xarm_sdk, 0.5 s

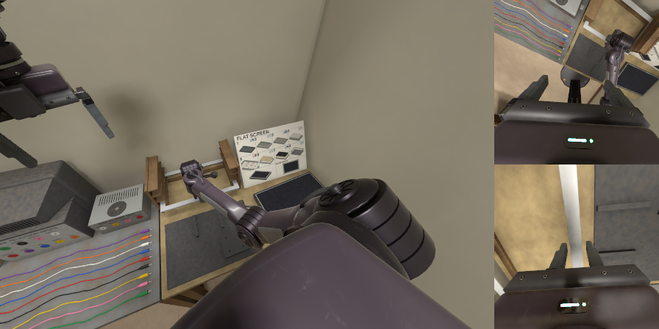R 589 -187 71, 0 0 -100, -93 38 0, 36. L 512 25 579, 0 0 -100, 0 -100 0, 110. Base. Head -43 47. Camera 115 -55 780, 50 -46 -73, -68 -73 0
right.set_servo_cartesian([589.1, -187.5, 71.1, 179.9, -0.3, -112.1])
right.set_gripper_position(280)
left.set_servo_cartesian([512.1, 24.7, 578.9, -179.9, 0.1, 0.0])
left.set_gripper_position(850)
base.move(0.0, 0.0, 0.0)
head.move(-42.8, 47.0)

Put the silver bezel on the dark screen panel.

right.set_servo_cartesian([589.5, -188.6, 71.9, 180.0, -0.3, -112.1])
right.set_gripper_position(2)
left.set_servo_cartesian([511.9, 24.6, 578.9, -179.9, 0.1, 0.0])
base.move(0.0, 0.1, 0.0)
